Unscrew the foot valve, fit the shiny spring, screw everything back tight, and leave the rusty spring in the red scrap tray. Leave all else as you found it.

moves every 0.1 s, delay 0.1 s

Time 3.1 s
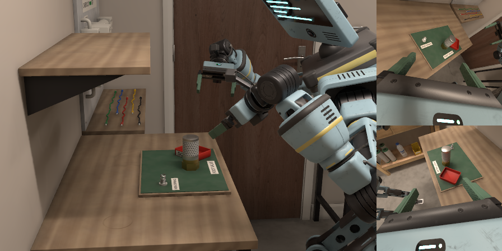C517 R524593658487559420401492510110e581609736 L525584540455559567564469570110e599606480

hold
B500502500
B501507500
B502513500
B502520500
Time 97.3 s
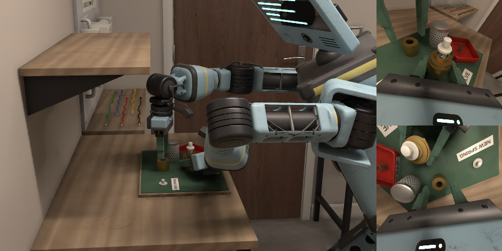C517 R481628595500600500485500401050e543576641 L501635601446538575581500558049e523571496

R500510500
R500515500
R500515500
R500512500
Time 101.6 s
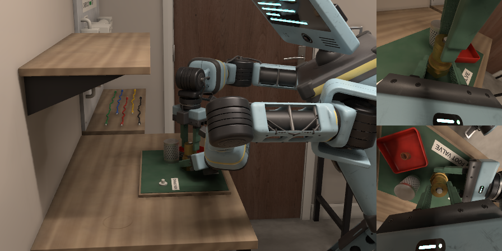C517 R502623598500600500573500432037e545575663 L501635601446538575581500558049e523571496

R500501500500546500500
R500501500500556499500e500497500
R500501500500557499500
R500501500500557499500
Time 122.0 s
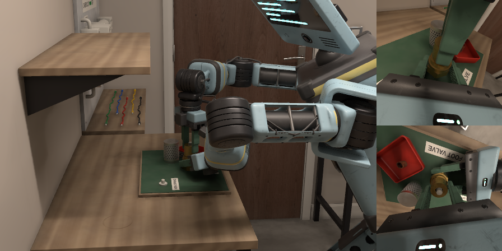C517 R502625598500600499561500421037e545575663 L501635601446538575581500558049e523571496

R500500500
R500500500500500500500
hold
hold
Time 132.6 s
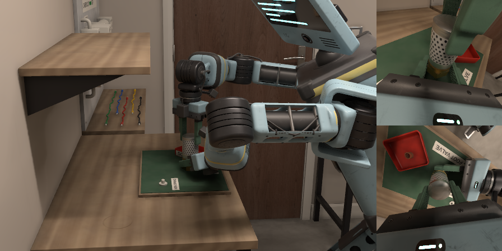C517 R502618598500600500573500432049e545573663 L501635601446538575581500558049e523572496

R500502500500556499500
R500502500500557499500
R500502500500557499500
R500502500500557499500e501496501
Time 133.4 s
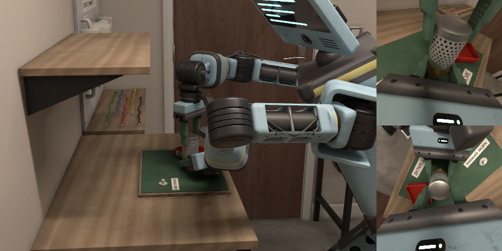C517 R502618598500600500432500427049e545571662 L501635601446538575581500558049e523572496

R500502500500558500500
R500502500500558499500
R500502500499557500500
R500502500499557500500
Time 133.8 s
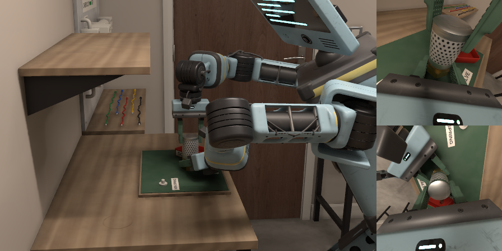C517 R502618598500600500400500501049e545570662 L501635601446538575581500558049e523572496

R500502500500557499500e501495500
R500502500500557499500
R500502500500558500500
R500502500499557500500
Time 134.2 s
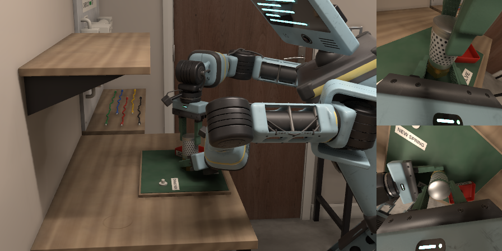C517 R502618598500600501442499581049e546567662 L501635601446538575581500558049e523572496

R500502500499557500500
R500502500499557499500
R500502500499557499500
R500502500500557500500
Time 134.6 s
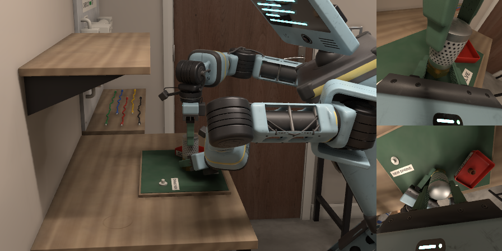C517 R502618599500600500521500598049e546566662 L501635601446538575581500558049e523571496

R500502500500557500500e501493499
R500502500499558500500
R500502500499558500500
R500502500499557500500
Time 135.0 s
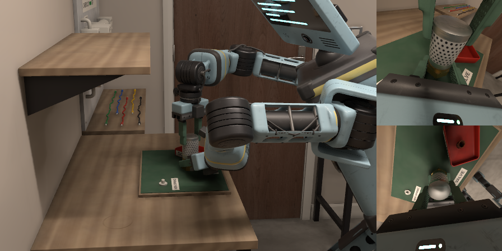C517 R502618599500600501587500550049e546563662 L501635601446538575581501558049e523571496

R500502499499557500500
R500502499499553500500
R500502500500533500500
R500502500500512500500
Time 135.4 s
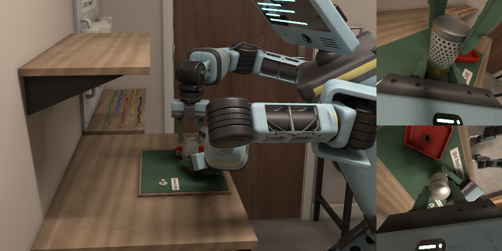C517 R502618598500600500597500475049e547562662 L501635601446538575581500558049e523572496

hold
hold
R500502500500500500514
R500502500500496500500
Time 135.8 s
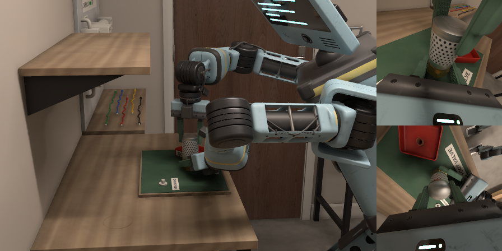C517 R502618598500600500596500471049e547561662 L501635601446538575581500558049e523571496

R500502500500477500500
R500502500500457500500
R500502500500447500500
R500500500500445501500
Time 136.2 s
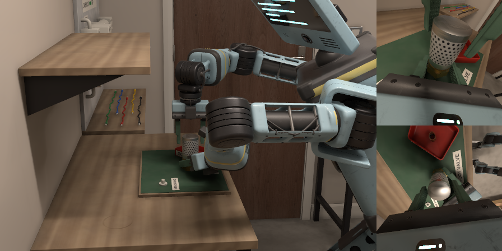C517 R502619598500600501598499522063e546564662 L501635601446538575581500558049e523571496

R500499500499446501500
R500500500500446500500e500503501
R500500500500446500500
R500500500500446500500
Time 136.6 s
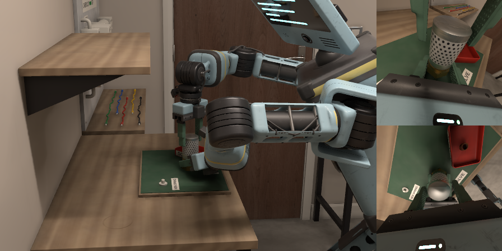C517 R502619598500600500560500580063e546565663 L501635601446538575581500558049e523571496

R500500500500446501500
R500500500500446501500
R500500500500445500500
R500500500500445500500
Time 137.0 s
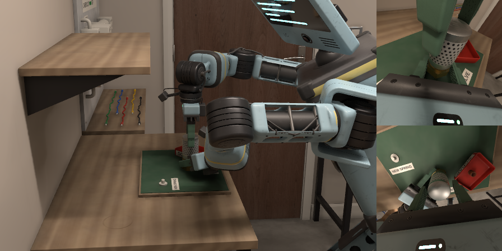C517 R502619598500600500475500597063e546568663 L501635601446538575581500558049e523571496

R500500500500446500500
R500500500500446501500
R500500500500446501500
R500501500500446500500
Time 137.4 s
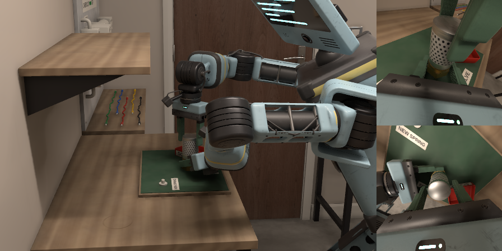C517 R502619598500600500418500558063e545569663 L501635601446538575581500558049e523571496

R500500500500446500500e500500500
R500500500500446500500
R500500500500446500500
R500500500500446500500
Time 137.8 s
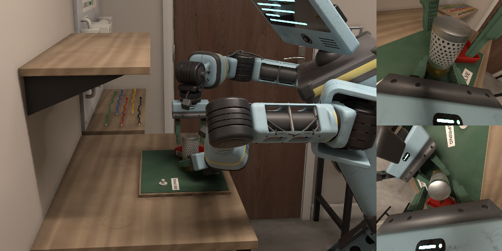C517 R502619598500600500402500482063e545570663 L501635601446538575581500558049e523571496

R500500500500446501500
R500500500500445501500
R500500500500445500500
R500500500500449500460
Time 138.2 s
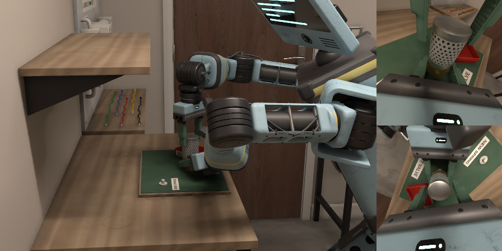C517 R502619598500600500445500416063e545571663 L501635601446538575581500558049e523571496

R500500500500468500460
R500500500500488500460
R500500500500497500490
R500500500500500500490
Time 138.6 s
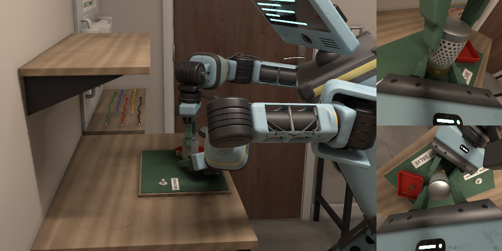C517 R502619598500600500481500402049e545572663 L501635601446538575581500558049e523571496

R500500501500500500490
hold
hold
hold
R500500500500523500500
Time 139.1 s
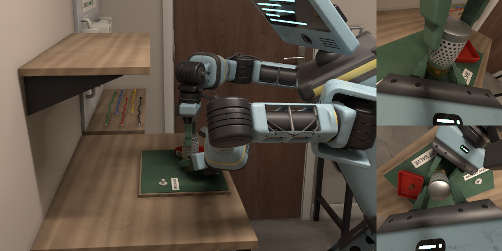C517 R502619598500600500482500402049e545572663 L501635601446538575581500558049e523571496

R500500500500545500500
R500500500500554499500e501493500
R500500500500554499500
R500500500500555499500
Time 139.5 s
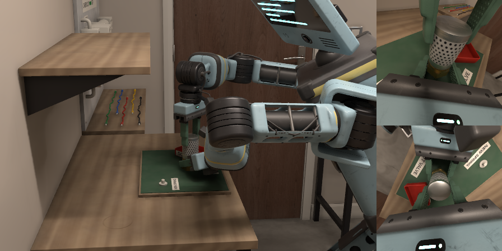C517 R502619598500600500428500431049e545570663 L501635601446538575581500558049e523571496

R500500500500555500500
R500500500500554499500
R500500500500554499500
R500500500500555499500
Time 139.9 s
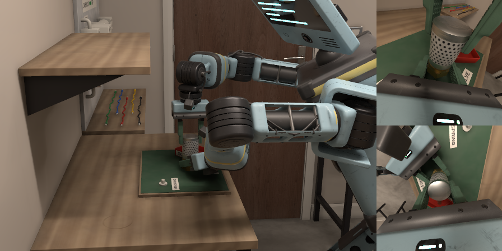C517 R502619598500600500400500504049e545569663 L501635601446538575581500558049e523571496

R500500500500555500500
R500500500499554500500
R500500500499554500500
R500500500499555499500
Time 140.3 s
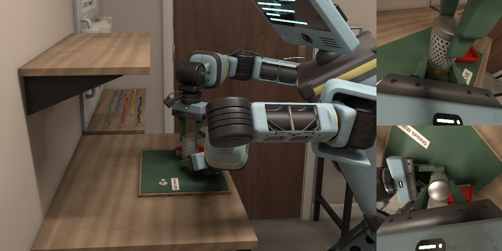C517 R502619598499600501433499575049e546568663 L501635601446538575581500558049e523571496

R500500500499555499500
R500500500499554500500
R500500500499554500500
R500500499499555500500e500494500
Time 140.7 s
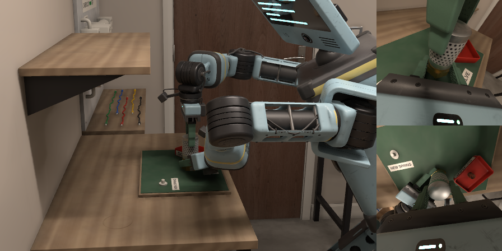C517 R502619599500600501507499600049e546567663 L501635601446538575581501558049e523571496

R500500499499555500500
R500500499499555500500
R500500500499555500500
R500500500499554500500
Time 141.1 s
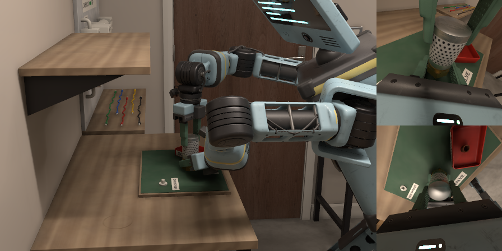C517 R502619598500600501577499563049e546565662 L501635601446538575581501558049e523571496

R500500500499554500500e502492501
R500500500500554500500
R500500499500551500500
R500500500500532500500
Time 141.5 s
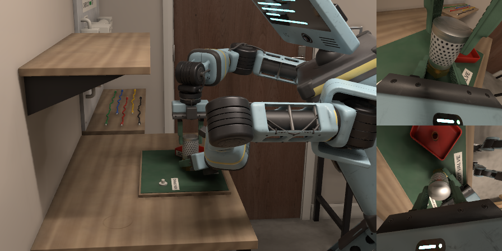C517 R502619598500600501599500489049e547562662 L501635601446538575581500558049e523571496

R500500500499512500500
hold
hold
R500500500500499501514
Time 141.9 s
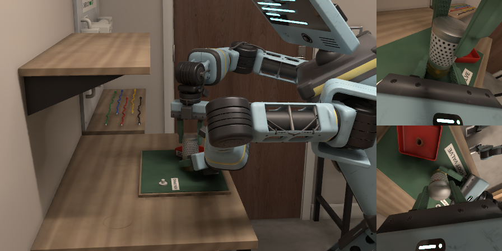C517 R502619598501600500595499470049e547562662 L501635601446538575581500558049e523571496

R500500500500495501500
R499500500500477500500
R500500500500458500500
R500500500500448500500
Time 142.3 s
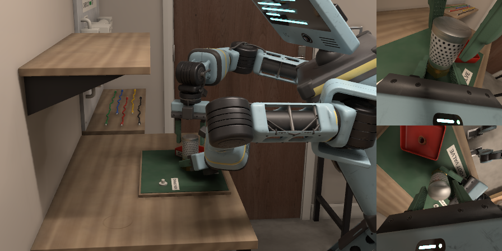C517 R502619598500600500600500492063e546563662 L501635601446538575581500558049e523571496

R500500500500446500500
R500500500500446500500
R500500500500446501500
R500500501500446501500
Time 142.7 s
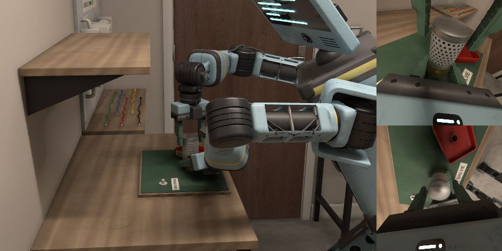C517 R502619598500600500575500566063e546565662 L501635601446538575581500558049e523571496

R500500500500446500500
R500500500500446500500
R500501500500445500500
R500500500500445500500
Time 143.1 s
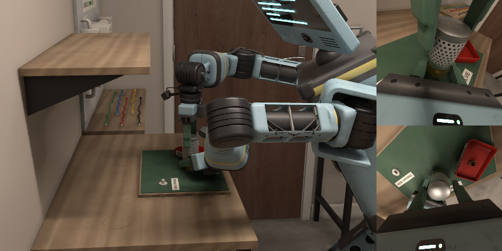C517 R502619598500600500505500600063e546568663 L501635601446538575581500558049e523571496

R500500500500446500500
R500500500500446500500
R500500500500446500500
R500500500500446501500e500501501
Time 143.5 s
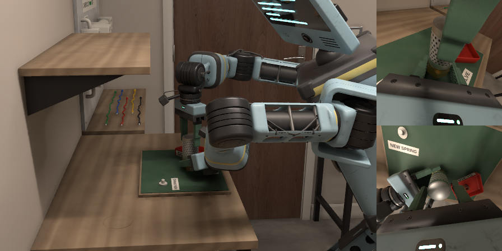C517 R502619598500600500432500573063e545569663 L501635601446538575581500558049e523571496

R500500500500446501500
R500500500500445500500
R500500500500446500500
R500500500500446500500
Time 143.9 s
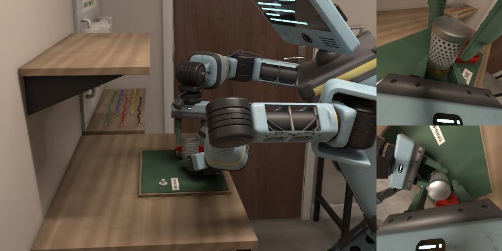C517 R502619598500600500400500502063e545570663 L501635601446538575581500558049e523571496

R500500500500446500500
R500500500500445500500
R500500500500445500500
R500500500500446500500
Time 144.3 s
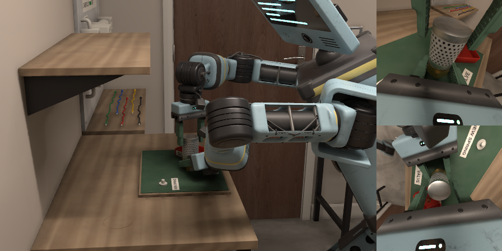C517 R502619598500600500422500437063e545571663 L501635601446538575581500558049e523571496

R500500500500450500460
R500500500500467500460
R500500500500487500460
R500500500500498500460
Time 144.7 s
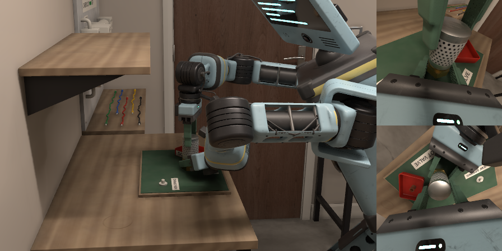C517 R502619598500600500481500402049e545573663 L501635601446538575581500558049e523571496

R500500500500500500490
R500500500500500500490
R500500500500500500490
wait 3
R500500500500522500500e501495501
R500500500500545500500
R500500500500554500500
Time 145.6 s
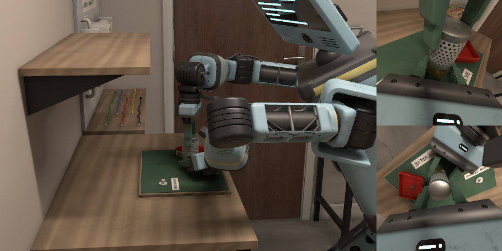C517 R502619598500600500460500408049e545571663 L501635601446538575581500558049e523571496

R500500500500554500500
R500500500500554500500
R500500500500555500500
R500500500500555500500
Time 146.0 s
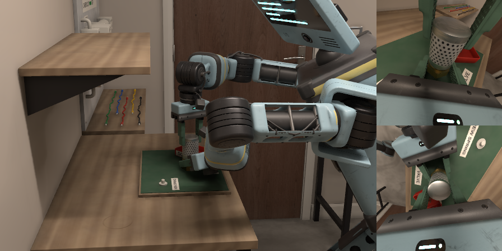C517 R502619598500600500407500464049e545570663 L501635601446538575581500558049e523571496

R500500500500555499500
R500500500500554499500
R500500500500554500500
R500500500500554500500
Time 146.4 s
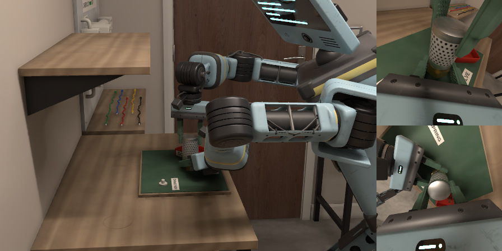C517 R502619598500600500410500543049e545570663 L501635601446538575581500558049e523571496

R500500500499555500500e500495500
R500500500499555500500
R500500500499555500500
R499500500500555499500
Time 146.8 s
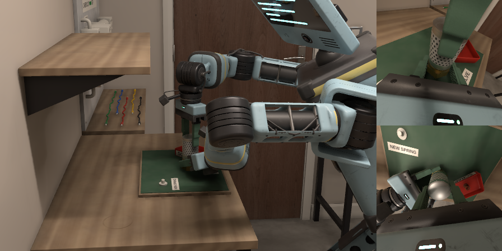C517 R503619599500600500459499591049e546568663 L501635601446538575581500558049e523571496

R499500500500555499500
R500500500499554500500
R500500500499554500500e502493501
R500500500500554500500
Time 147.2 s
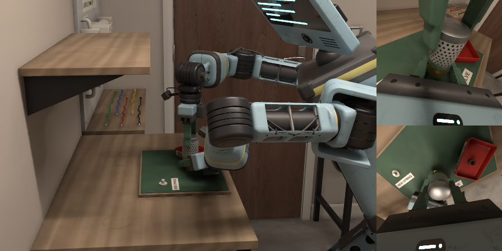C517 R503619599500600500546500589049e546566663 L501635601446538575581501558049e523571496

R500501500500555500500
R500500500500555500500
R500500500499555500500
R500500500499554500500
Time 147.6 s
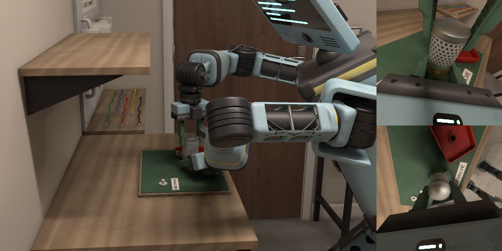C517 R502619598500600501596500528049e546564662 L501635601446538575581500558049e523571496

R500500500500551500500
R500500500500532500500
R500500500500512500500
hold
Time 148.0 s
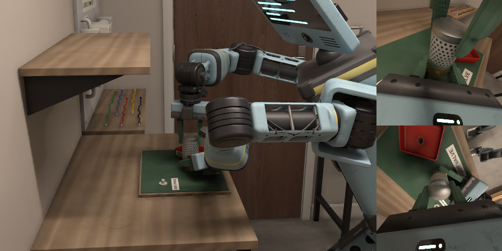C517 R502619598500600501596500472049e547562662 L501635601446538575581500558049e523571496

hold
R500500500499499500514
R500500500499495500500
R500500500500477501500
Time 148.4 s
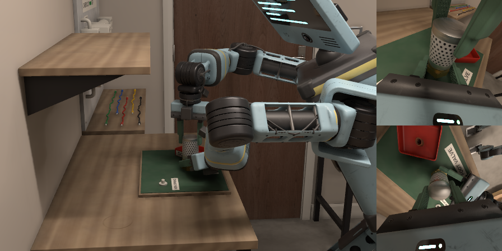C517 R502619598501600500596499471061e547563662 L501635601446538575581500558049e523571496

R500500500500457501500
R500500500500448500500
R500501500500446500500
R500501500500445501500
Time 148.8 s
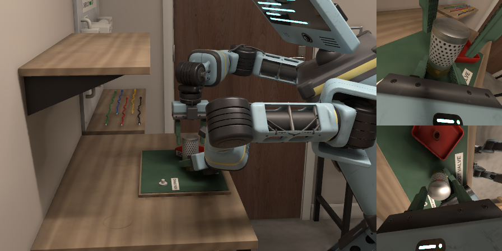C517 R502619598500600500595500531063e546565662 L501635601446538575581500558049e523571496

R500500500500446501500
R500499500500446500500
R500500500500446500500
R500500500500446500500
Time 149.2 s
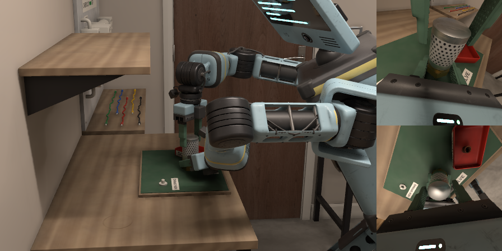C517 R502619598500600500543500590063e546567663 L501635601446538575581500558049e523571496

R500500500500445501500e500500501
R500500500500446501500
R500500500500446500500
R499500500500445500500
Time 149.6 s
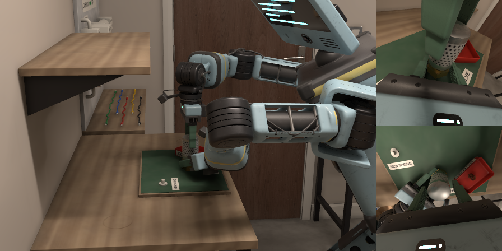C517 R502620598500600500475500597063e546568663 L501635601446538575581500558049e523572495

R500501500500445501500
R500500500500446501500
R500500500500446500500
R500500500500446500500
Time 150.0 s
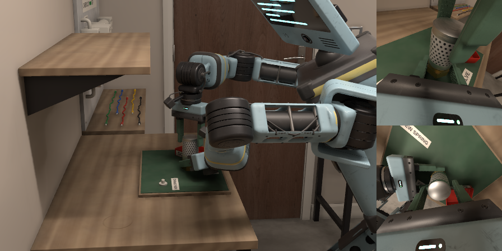C517 R502619598500600500408500540063e545570663 L501635601446538575581500558049e523572495

R500500500500446500500
R500500500500445500500
R500500500500445500500
R500500500500446501500
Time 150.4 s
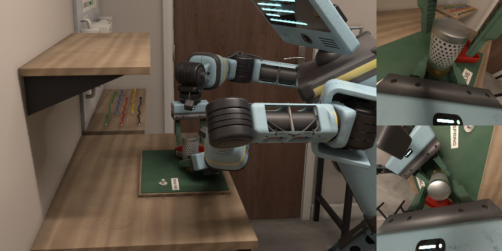C517 R502619598500600500408500462063e545572663 L501635601446538575581500558049e523572496

R500500500500446501500
R500500500500446500500
R500500500500449500460e501498501
R500500500500467500460
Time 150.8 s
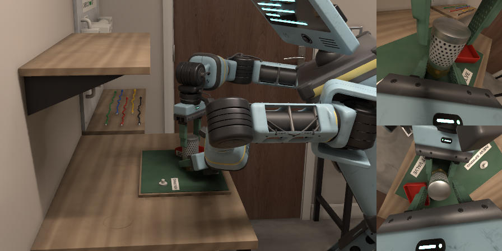C517 R502619598500600500454500411063e545573663 L501635601446538575581500558049e523572495

R500500501500487500460
R500500500500498500490
R500500500500500500490
R500500500500500500490
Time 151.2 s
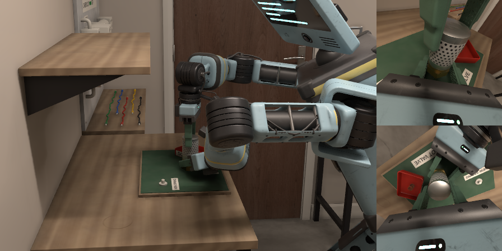C517 R502619598500600500482500402049e545572663 L501635601446538575581500558049e523571496

hold
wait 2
R500500500500521500500
R500500500500543500500
R500500500500551500500
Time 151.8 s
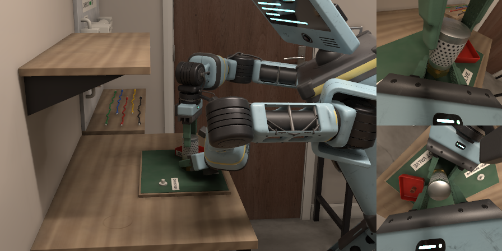C517 R502619598500600500453500412049e545572663 L501635601446538575581500558049e523571496

R500500500500551499500
R500500500500552499500
R500500500500552499500
R500500500500551500500
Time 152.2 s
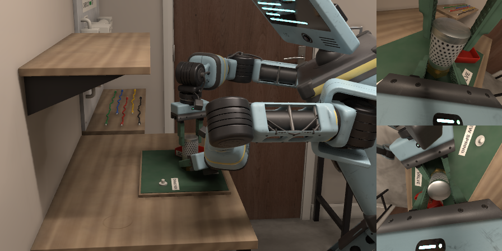C517 R502619598500600500405500468049e545571663 L501635601446538575581500558049e523571496

R500500500500552500500
R500500500500552499500
R500500500499552499500
R500500500500551500500e500495499
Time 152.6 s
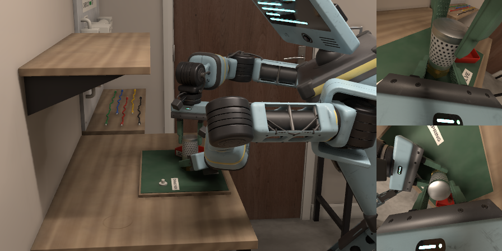C517 R502620599500600500410500543049e545570663 L501635601446538575581500558049e523571496

R500500500500552500500
R500500500500552499500
R500500500499552499500
R500500500499552500500
